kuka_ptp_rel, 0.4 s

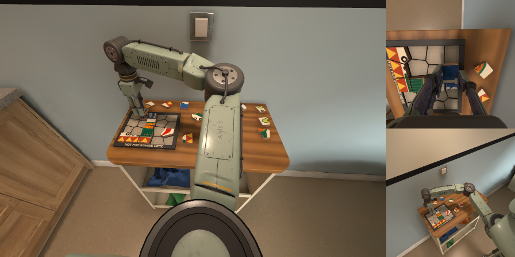R joints 11 105 -88 83 106 -94 -19, 705 305 914, -1 0 -100, 100 4 -1, 35. Torso joints 614. Base. Camera 234 9 1342, 66 8 -75, 12 -99 0

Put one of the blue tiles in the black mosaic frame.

PTP_REL {A1 -4.62, A2 -1.42, A3 -0.93, A4 -3.86, A5 -1.17, A6 0.27, A7 2.64}
GRIP(30.2)
